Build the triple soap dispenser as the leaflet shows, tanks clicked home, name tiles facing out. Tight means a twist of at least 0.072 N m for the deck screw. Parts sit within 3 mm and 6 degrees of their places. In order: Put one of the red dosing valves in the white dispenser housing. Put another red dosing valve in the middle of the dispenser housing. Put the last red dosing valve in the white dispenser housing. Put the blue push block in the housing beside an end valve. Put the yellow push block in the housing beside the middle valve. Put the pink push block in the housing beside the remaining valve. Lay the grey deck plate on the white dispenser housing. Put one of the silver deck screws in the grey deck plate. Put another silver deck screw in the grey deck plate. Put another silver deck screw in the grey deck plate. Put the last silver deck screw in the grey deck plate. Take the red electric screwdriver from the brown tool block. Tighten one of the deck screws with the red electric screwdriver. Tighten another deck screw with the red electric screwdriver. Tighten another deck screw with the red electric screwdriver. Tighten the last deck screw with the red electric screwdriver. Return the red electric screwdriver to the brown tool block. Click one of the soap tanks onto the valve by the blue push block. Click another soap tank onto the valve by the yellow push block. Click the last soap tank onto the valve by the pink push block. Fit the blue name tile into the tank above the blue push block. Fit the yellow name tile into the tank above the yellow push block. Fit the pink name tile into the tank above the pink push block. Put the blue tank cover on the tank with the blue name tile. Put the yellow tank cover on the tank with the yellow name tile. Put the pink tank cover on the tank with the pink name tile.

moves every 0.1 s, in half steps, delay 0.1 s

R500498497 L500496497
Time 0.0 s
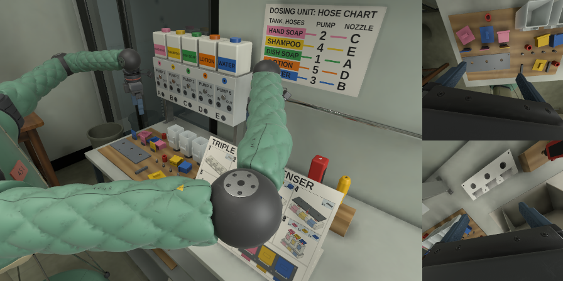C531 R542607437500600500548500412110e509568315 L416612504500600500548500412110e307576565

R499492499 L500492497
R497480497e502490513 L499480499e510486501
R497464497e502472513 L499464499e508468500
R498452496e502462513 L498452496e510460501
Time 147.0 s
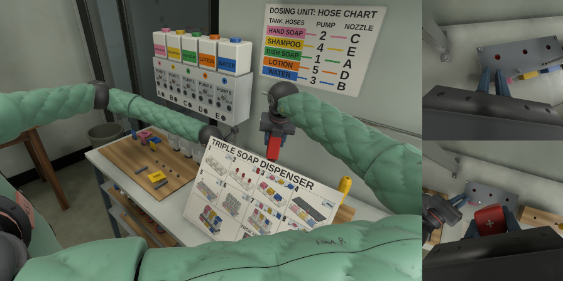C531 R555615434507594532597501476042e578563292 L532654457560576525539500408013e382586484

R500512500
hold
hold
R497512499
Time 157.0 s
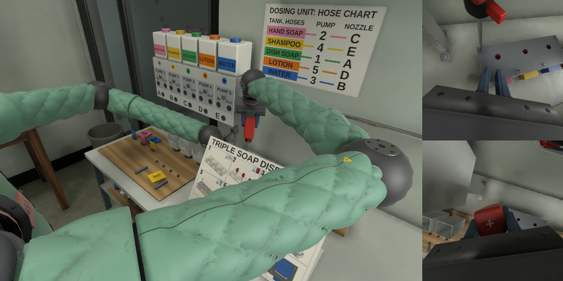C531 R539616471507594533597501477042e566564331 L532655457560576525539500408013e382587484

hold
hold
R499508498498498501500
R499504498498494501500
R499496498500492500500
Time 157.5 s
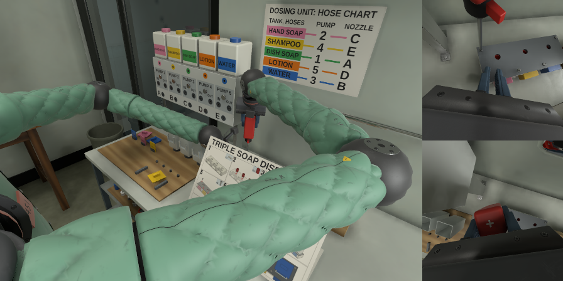C531 R539616472507594532597501478042e566564331 L532655457560576525539500408013e382587484

R498486496500492500500
R500474496 L499512498
R501464493
R501458477
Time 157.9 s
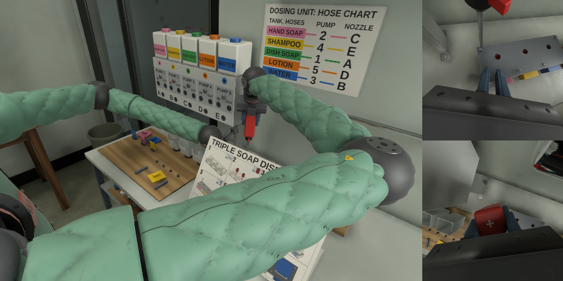C531 R539613471505594532598501482042e566563330 L532655457560576525539500408013e382587484

R502458453500504500500
R508470423500506500500
R510488403501508502500
R510508410501508502500
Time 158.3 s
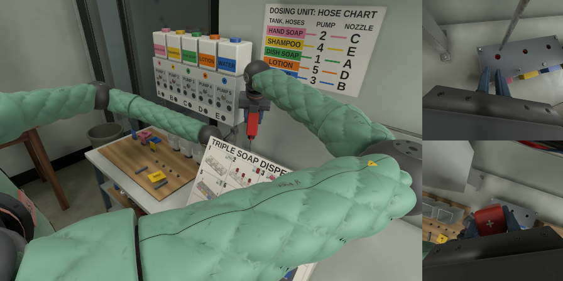C531 R540606459506594533598501478042e570559322 L532655457560576525539500408013e382587484

R506522433
R502526462498502501500
R500524484
L500514500
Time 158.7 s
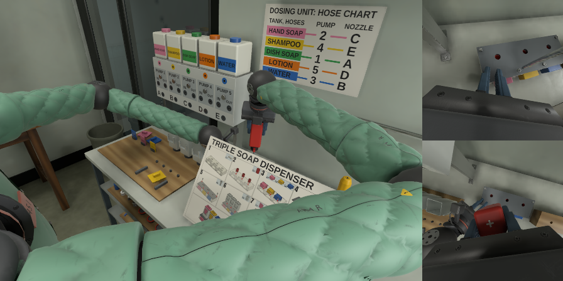C531 R541611447507594532597502475042e574562308 L532655457560576525539500408013e382587484

R499502498
R499496498 L499514498
hold
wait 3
R499500498
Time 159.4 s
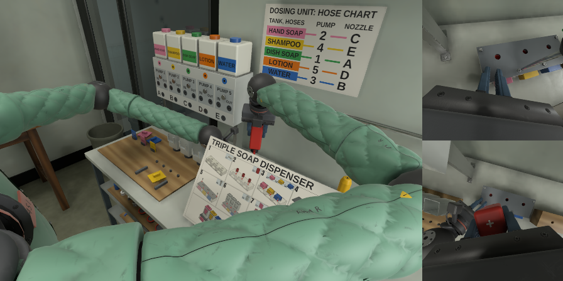C531 R542612446507594532597502475042e575563308 L532655457560576525539500408013e382587484

R499506498501500497500
R499506498
R497504499
R499504498
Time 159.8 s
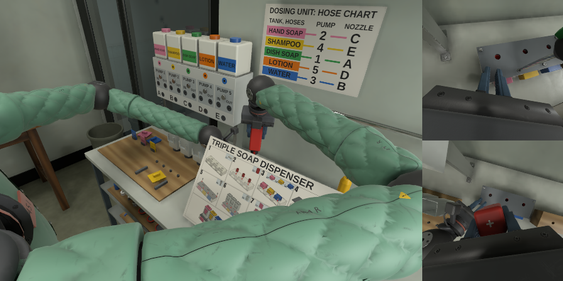C531 R542614447507594532597501475042e575563308 L532655457560576525539500408013e382587484

R499504498
R499496498
hold
hold
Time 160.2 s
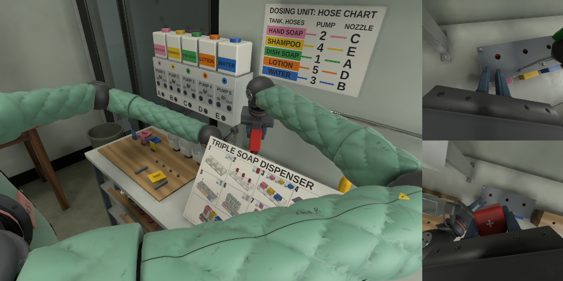C531 R541614447507594532597501475042e575564308 L532655457560576525539500408013e382587484

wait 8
R501502497 L499512498
R501506497
R499510498
R500512500
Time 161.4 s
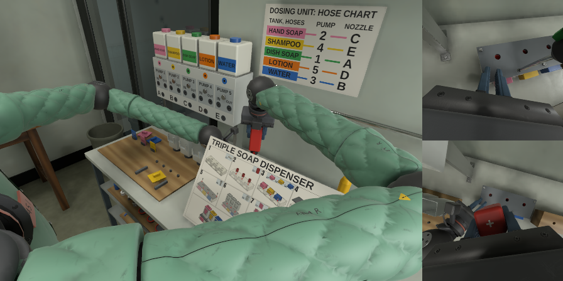C531 R541615446507594533597501475042e575564308 L532655457560576525539500408013e382587484

R500514500 L499514498
hold
hold
hold
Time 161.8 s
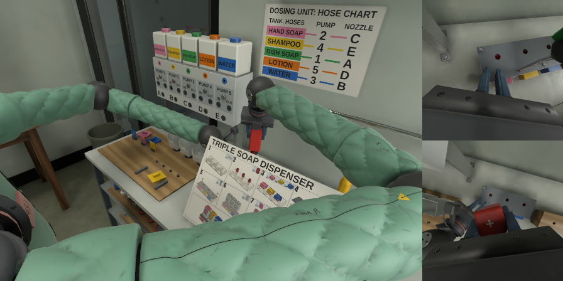C531 R541615446507594533597501475042e575564308 L532655457560576525539500408013e382587484

hold
R500514500
hold
hold
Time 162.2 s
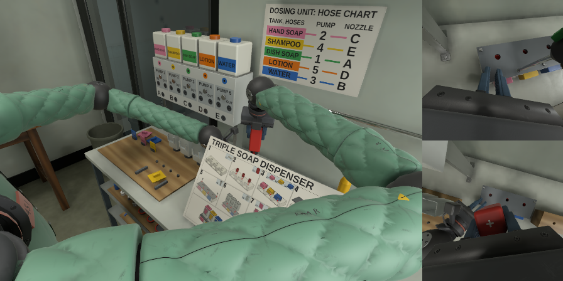C531 R541615447507594532597501475042e574564308 L532655457560576525539500408013e382587484

hold
R499514498
hold
hold
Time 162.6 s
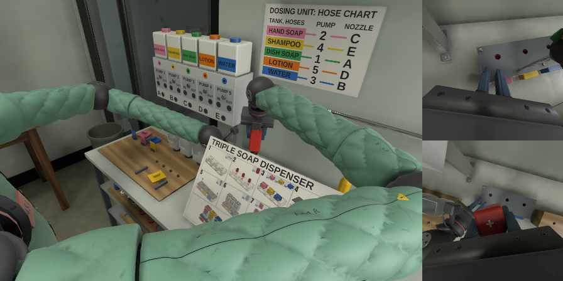C531 R541615447507594532597501475042e574564308 L532655457560576525539500408013e382587484

hold
hold
hold
R500514500
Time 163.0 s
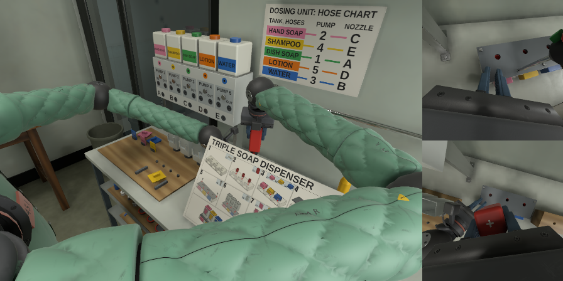C531 R541615446507594533597501475042e574564308 L532655457560576525539500408013e382587484

hold
hold
hold
hold
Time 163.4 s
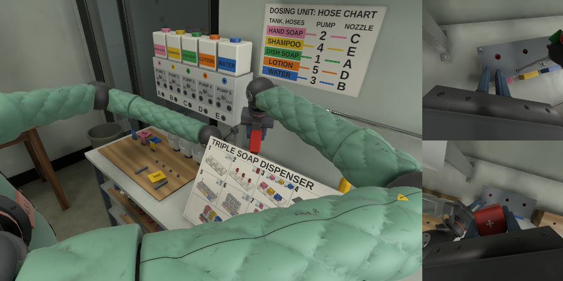C531 R541615447507594532597501475042e574564308 L532655457560576525539500408013e382587484

R501514497
hold
hold
hold
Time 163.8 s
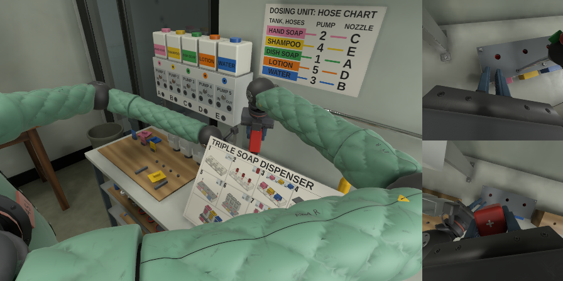C531 R541616446507594533597501476042e575564308 L532655457560576525539500408013e382587484

R500514500
hold
hold
hold
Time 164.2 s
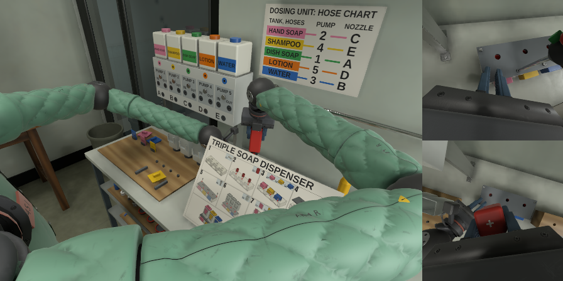C531 R541616446507594533597501477042e575564308 L532655457560576525539500408013e382587484

hold
hold
R500516500
hold
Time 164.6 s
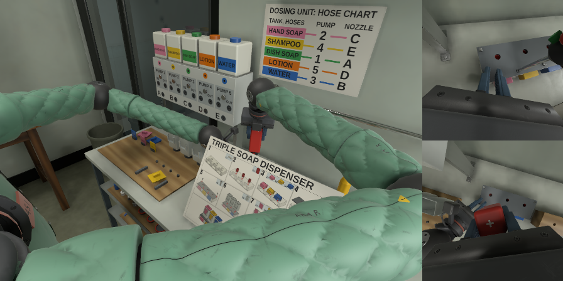C531 R541616446507594533597501477042e575564308 L532655457560576525539500408013e382587484

R499516498500502500500
hold
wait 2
R500510500500496500500
R500504500500492500500
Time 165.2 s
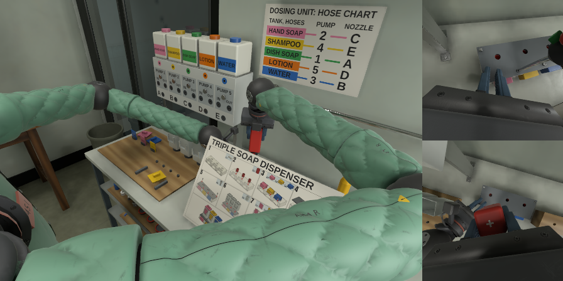C531 R541616446507594533597501476042e575564308 L532655457560576525539500408013e382587484

R499494498500492500500
R499486498499494498500
R499472498499496498500
R503460494500500500500 L499512498
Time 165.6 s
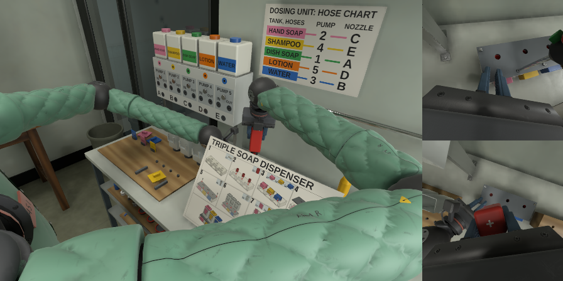C531 R542615447505594533598501482042e575564307 L532655457560576525539500408013e382587484

R523452476500508500500 L499504498
R547454456500518500500 L498494496
R569462435500526500500 L494482494
R584474420500530500500 L486466492
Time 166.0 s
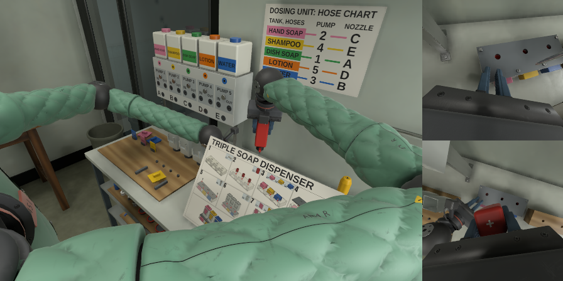C531 R547606442507594532597501475042e576560302 L532655457559577525539500408013e382586484

R590484414502534499500 L472452486
R591492416500534500500 L462450485e477478508
R591498416500534500500 L467458486e485480506
R586502423500532500500 L477472492e495486503
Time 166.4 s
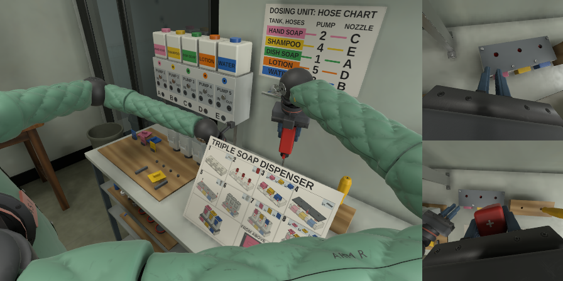C531 R567603424515594530588501452042e579559283 L526646454559577525539500408013e377582486

R575506433499528498500 L488488495e500500500
R558506448499522498500 Le508504498
R537510464500514500500
R517508481500508500500
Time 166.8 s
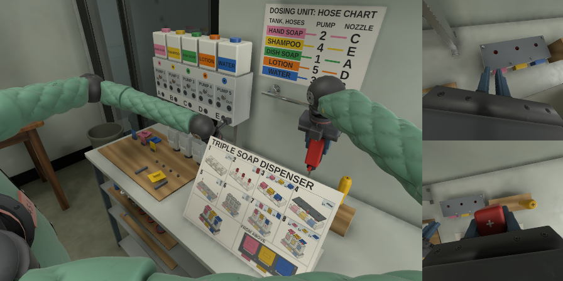C531 R584605409521594526576501435042e580559268 L524642453559577525539500408013e375580486

R505502493
hold
hold
hold
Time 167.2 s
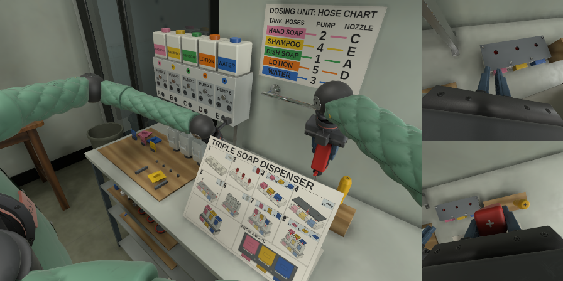C531 R587607406522594525573501432042e580560266 L524642453559577525539500408013e375580486

hold
hold
R496494500
R494494501 L497496499
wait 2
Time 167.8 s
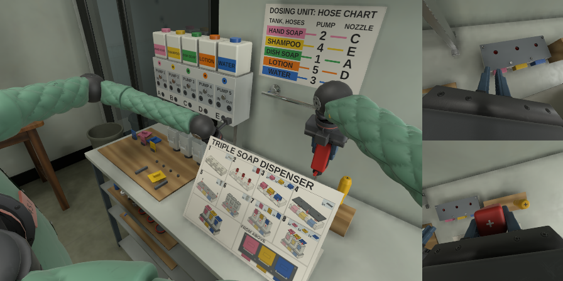C531 R587607406522594525573501432042e580560266 L524642453559577525539500408013e375580486

hold
R497496499
R500500500
R500504500
R498506501
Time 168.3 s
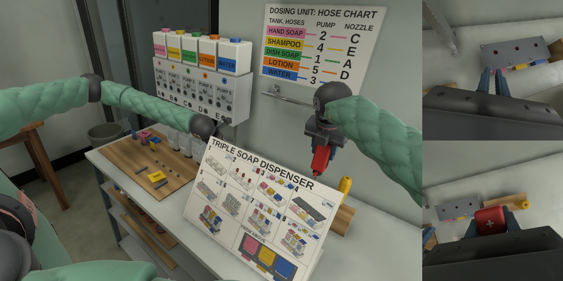C531 R587608407522594525573501432042e580560266 L524642453559577525539500408013e375580486

R498506501
R497504499
R496504500
R496504500
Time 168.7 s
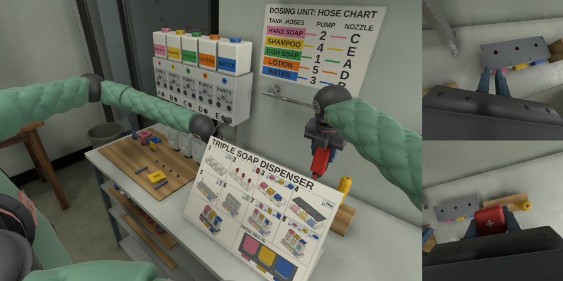C531 R587610407522594525573501432042e580561266 L524642453559577525539500408013e375580486

R497504499
R496504497
hold
R497496499
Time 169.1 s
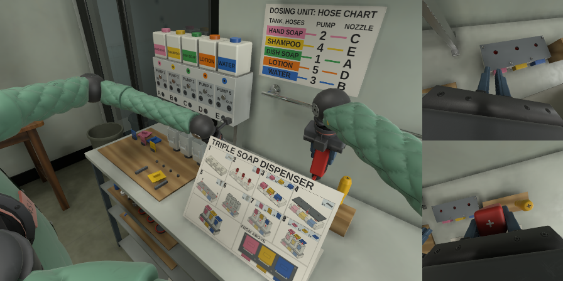C531 R587612407522594525573501432042e580562266 L524642453559577525539500408013e375580486

hold
hold
R496506500e501502513 L492482502499506503504
R496520500 L485466506497514506515
R497524499 L469458515495528516500
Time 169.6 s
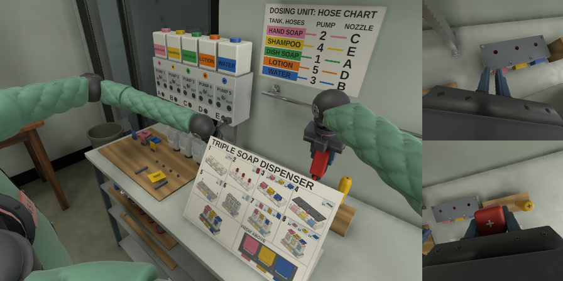C531 R587613407522594525573501432042e580562266 L523641453559577523537500407013e375578487

R497528499 L451458523494542526519
R497528499 L440462528495554532500
R497528499 L435470531498560538513
R497524499 L432474533501562538500
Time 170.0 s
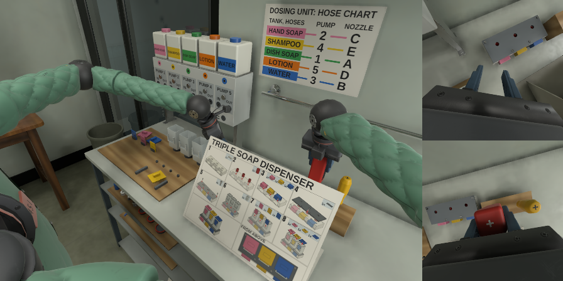C531 R587620407522594525573501432042e580564266 L514633458548587505508501400042e367565489

R497518499500500500515 L430478534505562538514
L429478537510562538500
R496494497 L432482538512560534508e515470498
R492478493 L440486536514552529500e517468498
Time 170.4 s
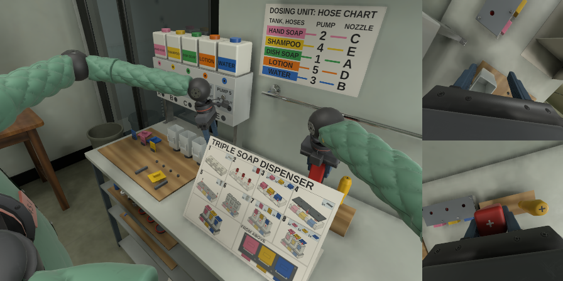C531 R587625407522594525573501432043e579566266 L500629466521598492462501408069e364557489

R487458489 L452494529515542524503e515482499
R484438484 L468502520513530516500e520494498
R483426482 L482504512508516510500e518502499
R481432483 L489504504e513506499
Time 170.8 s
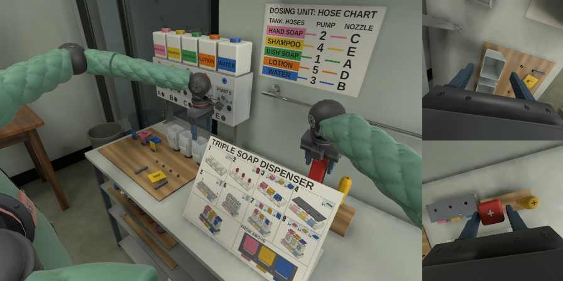C531 R585617405522594525573501432057e579563264 L489627472502600498434500425080e364551489

R485436485 L494500501501502502500e513508499
R492448482 Le513508499
R501452472
R507466439
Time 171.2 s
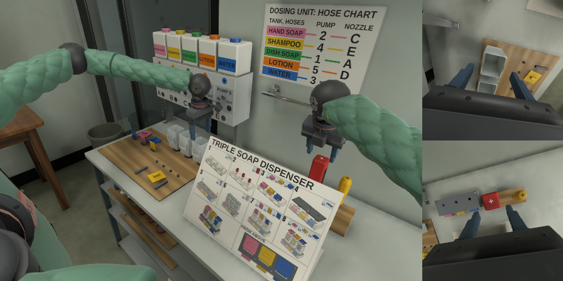C531 R583603401522594525573501432057e579558261 L488628473500600500432500427080e364551489

R513480408
R517498402
R513516420
R507526450
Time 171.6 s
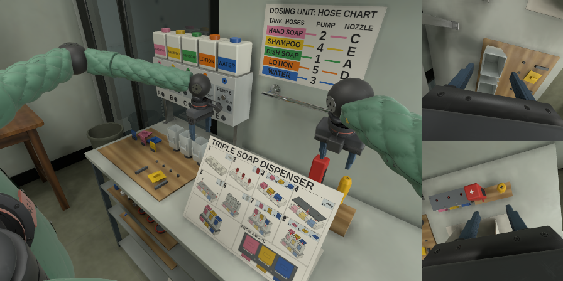C531 R586599384522594525573501432057e577557244 L488628473500600500432500427080e364551489

R501526481
R498514496
hold
hold
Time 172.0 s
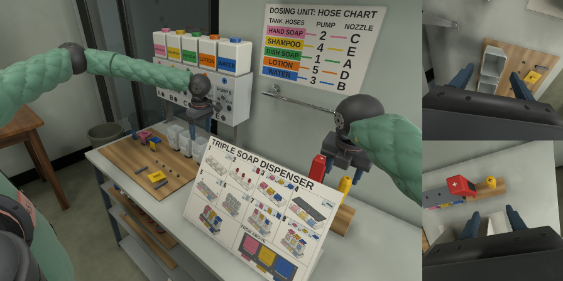C531 R587605377522594525573501432057e575560237 L488628473500600500432500427080e364551489

hold
hold
L499512498
L499530498
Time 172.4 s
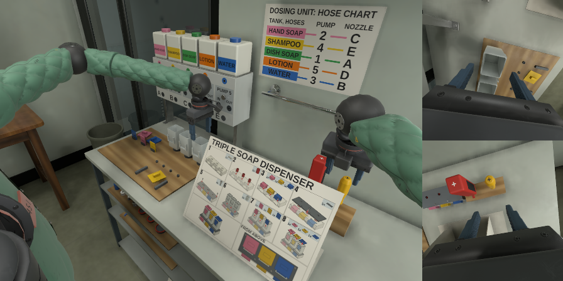C531 R587605377522594525573501432057e575559236 L488628473500600500432500427080e364551489

L497540499
L497542499
L497534499
L497524499
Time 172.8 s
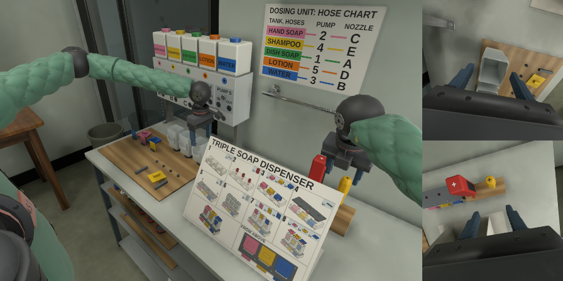C531 R587605377522594525573501432057e575559237 L488637473500600500432500427080e365556489

L497510499
L497502499502500499460
L497498499502500499460
L497498499500500500460
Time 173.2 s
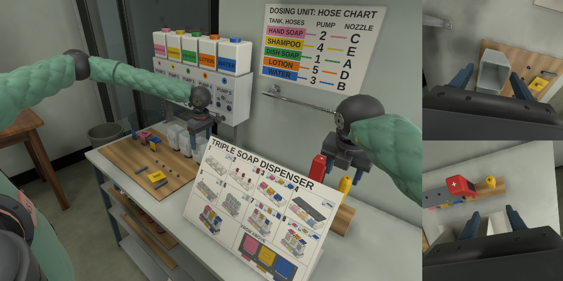C531 R587605377522594525573501432057e575559237 L488640473500600500432500427080e365557489

Re505504513 L498496501500500500460e513500499
L498494501500500500490e515498499
Re505500513 L497478499500500500490e509498500
L497462499499500498490e504492500
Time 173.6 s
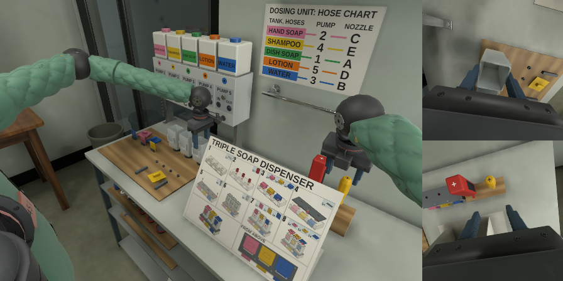C531 R587605377522594525573501432057e575560237 L489640473500600500432500427055e366556489

L502450495e511482499
L510450485500500500500
L534456463
L560466439
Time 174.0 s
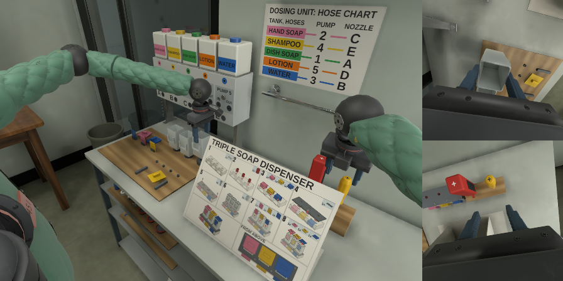C531 R587605377522594525573501432057e575559236 L490631471500600500432500427055e366553489

L576482422e601498485
L584490417e614496478
L594494418e622500472
L599496427
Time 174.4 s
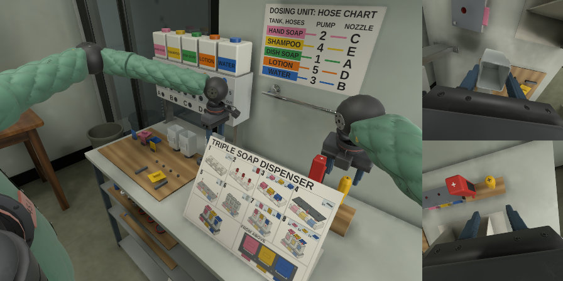C531 R587605377522594525573501432057e575559237 L506627456500600500432500427055e385550486

L606496439
L611496448e623514453
L617496459e627512444
L616496470e618516440
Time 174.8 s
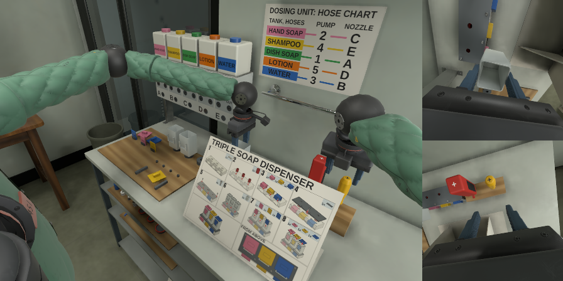C531 R587605377522594525573501432057e575559237 L530627442499600500432499427055e410551478

Re504498511 L619498476501498497500e618520433
L615500480e614526428
L598502483e603528430
L576508488e584528438
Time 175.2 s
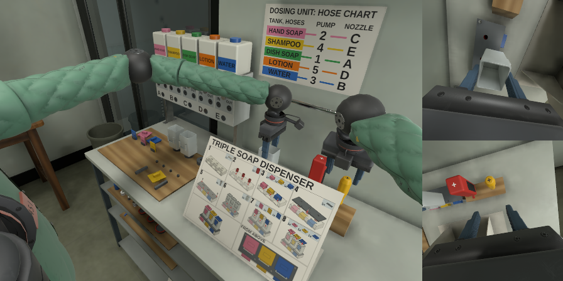C531 R587604377522594525573501432057e575558237 L556627436500600500433499426055e434553465

Re502508512 L547510495e556524453
L524510498
L505508502
hold
